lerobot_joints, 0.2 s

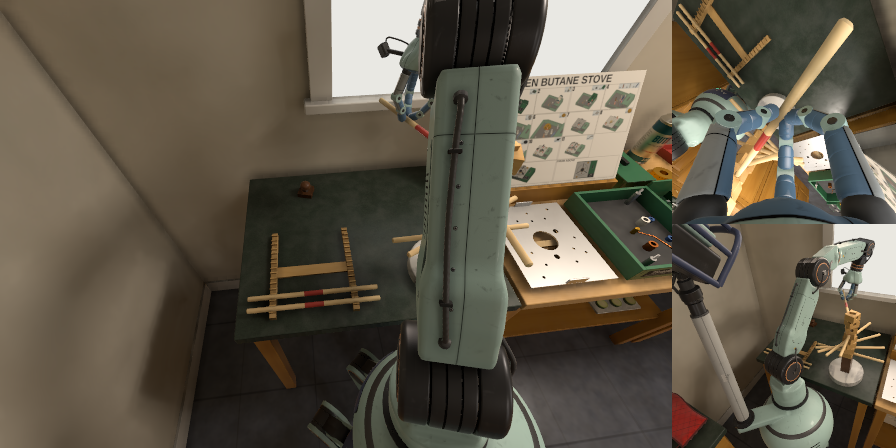R joints 62 29 64 14 98 49, 267 -428 324, -4 27 -96, -38 -90 -24, 5, tips 0 -15 145, 6 6 142, -5 6 143. Torso joints 220. Base. Head -52 51. Camera 22 150 682, 39 -49 -78, -79 -62 0
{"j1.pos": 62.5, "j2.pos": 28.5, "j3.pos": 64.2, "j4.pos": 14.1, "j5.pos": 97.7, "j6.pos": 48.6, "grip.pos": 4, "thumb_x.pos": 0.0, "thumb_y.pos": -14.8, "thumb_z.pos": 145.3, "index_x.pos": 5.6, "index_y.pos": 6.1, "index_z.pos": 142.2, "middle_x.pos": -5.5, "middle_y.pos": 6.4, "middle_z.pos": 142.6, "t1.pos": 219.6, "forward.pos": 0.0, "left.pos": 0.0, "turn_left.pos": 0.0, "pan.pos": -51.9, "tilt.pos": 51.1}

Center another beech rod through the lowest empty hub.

{"j1.pos": 62.9, "j2.pos": 27.3, "j3.pos": 66.1, "j4.pos": 13.9, "j5.pos": 97.1, "j6.pos": 47.9, "grip.pos": 0, "thumb_x.pos": 0.0, "thumb_y.pos": 0.0, "thumb_z.pos": 137.9, "index_x.pos": -6.0, "index_y.pos": -3.2, "index_z.pos": 133.4, "middle_x.pos": 7.0, "middle_y.pos": -4.0, "middle_z.pos": 132.5, "t1.pos": 219.6, "forward.pos": 0.0, "left.pos": 0.0, "turn_left.pos": 0.0, "pan.pos": -51.9, "tilt.pos": 51.1}
